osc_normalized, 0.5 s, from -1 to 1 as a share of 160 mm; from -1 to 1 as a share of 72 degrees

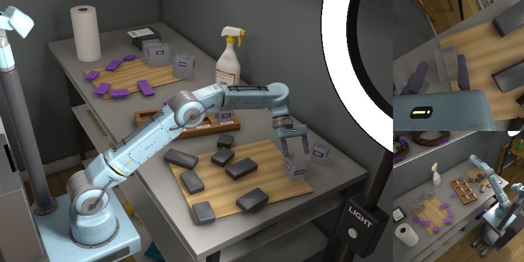R 677 -226 109, -20 -69 -69, -96 28 0, 62. Base. Camera -130 -930 936, 43 68 -59, 86 -51 3

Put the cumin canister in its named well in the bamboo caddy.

[0.007, -0.005, -0.069, 0.000, 0.001, 0.007, -0.72, 0.000, 0.000, 0.000]
